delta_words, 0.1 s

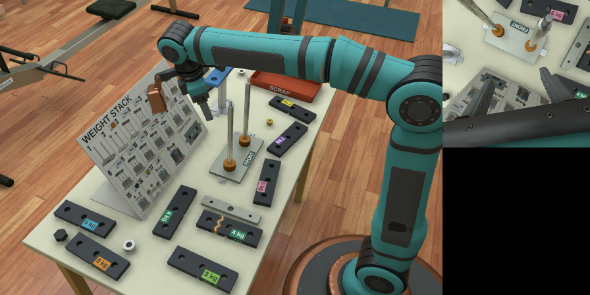R -47 680 845, 26 96 8, 20 2 -98, 74. Base. Camera 914, 0 71 71, 100 0 0

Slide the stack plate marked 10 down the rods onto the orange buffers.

R left 7 up 23 away 71 cw 18 tipleft 3 B500500500
